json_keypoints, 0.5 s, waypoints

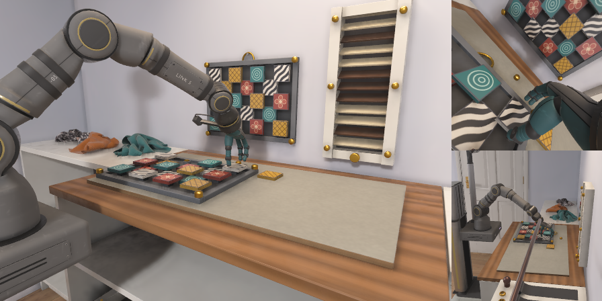R 605 -169 58, 1 0 -100, 100 1 1, 61, tips 13 2 105, 17 76 105, 3 76 105. Base. Camera -126 -616 270, 82 54 -21, 55 -84 -1
{"arm": {"points": [604.3, -169.4, 178.2, 564.9, -169.3, 57.9, 645.5, -168.8, 58.5], "thumb": [13.0, 2.4, 104.6], "index": [17.4, 75.6, 105.2], "middle": [3.2, 75.6, 105.0]}, "base": [0.0, 0.0, 0.000]}

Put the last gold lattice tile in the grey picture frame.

{"arm": {"points": [636.6, -255.4, 181.1, 594.5, -253.6, 60.9, 680.3, -256.6, 61.4], "thumb": [13.1, 0.2, 104.6], "index": [17.4, 78.7, 105.2], "middle": [3.3, 78.7, 105.0]}, "base": [0.1, -0.1, 0.000]}
